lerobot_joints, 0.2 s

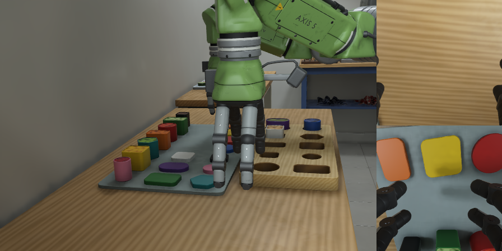R joints -7 -5 47 71 118 150 37, 495 -148 91, -1 0 -100, 4 100 0, 69, tips 19 -43 146, 18 42 147, -18 42 147, -18 -42 146. L joints 45 -29 81 61 119 149 -16, 341 459 138, 0 0 -100, 0 100 0, 126, tips 18 74 147, 18 -74 147, -18 -74 147, -18 74 147. Torso joints 789. Base. Camera 244 1045 342, 28 -93 -24, -96 -28 -5
{"right_j1.pos": -6.8, "right_j2.pos": -5.3, "right_j3.pos": 47.3, "right_j4.pos": 71.1, "right_j5.pos": 118.1, "right_j6.pos": 150.0, "right_j7.pos": 37.2, "right_grip.pos": 54, "right_thumb_x.pos": 18.9, "right_thumb_y.pos": -42.5, "right_thumb_z.pos": 146.3, "right_index_x.pos": 18.4, "right_index_y.pos": 42.1, "right_index_z.pos": 146.7, "right_middle_x.pos": -18.4, "right_middle_y.pos": 41.9, "right_middle_z.pos": 146.5, "right_ring_x.pos": -18.4, "right_ring_y.pos": -42.3, "right_ring_z.pos": 146.4, "left_j1.pos": 45.2, "left_j2.pos": -29.2, "left_j3.pos": 81.0, "left_j4.pos": 61.4, "left_j5.pos": 118.8, "left_j6.pos": 149.1, "left_j7.pos": -16.3, "left_grip.pos": 100, "left_thumb_x.pos": 18.4, "left_thumb_y.pos": 74.0, "left_thumb_z.pos": 146.6, "left_index_x.pos": 18.4, "left_index_y.pos": -74.1, "left_index_z.pos": 146.5, "left_middle_x.pos": -18.4, "left_middle_y.pos": -74.1, "left_middle_z.pos": 146.5, "left_ring_x.pos": -18.4, "left_ring_y.pos": 74.1, "left_ring_z.pos": 146.5, "t1.pos": 788.9, "forward.pos": 0.0, "left.pos": 0.0, "turn_left.pos": 0.0}

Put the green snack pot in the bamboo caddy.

{"right_j1.pos": -6.3, "right_j2.pos": 8.0, "right_j3.pos": 38.0, "right_j4.pos": 64.9, "right_j5.pos": 123.3, "right_j6.pos": 143.6, "right_j7.pos": 42.9, "right_grip.pos": 55, "right_thumb_x.pos": 18.9, "right_thumb_y.pos": -42.7, "right_thumb_z.pos": 146.3, "right_index_x.pos": 18.4, "right_index_y.pos": 42.5, "right_index_z.pos": 146.7, "right_middle_x.pos": -18.4, "right_middle_y.pos": 42.2, "right_middle_z.pos": 146.6, "right_ring_x.pos": -18.4, "right_ring_y.pos": -42.9, "right_ring_z.pos": 146.4, "left_j1.pos": 45.2, "left_j2.pos": -29.1, "left_j3.pos": 81.0, "left_j4.pos": 61.3, "left_j5.pos": 118.8, "left_j6.pos": 149.1, "left_j7.pos": -16.3, "left_grip.pos": 100, "left_thumb_x.pos": 18.4, "left_thumb_y.pos": 74.0, "left_thumb_z.pos": 146.6, "left_index_x.pos": 18.4, "left_index_y.pos": -74.1, "left_index_z.pos": 146.5, "left_middle_x.pos": -18.4, "left_middle_y.pos": -74.1, "left_middle_z.pos": 146.5, "left_ring_x.pos": -18.4, "left_ring_y.pos": 74.1, "left_ring_z.pos": 146.5, "t1.pos": 788.9, "forward.pos": 0.0, "left.pos": 0.0, "turn_left.pos": 0.0}
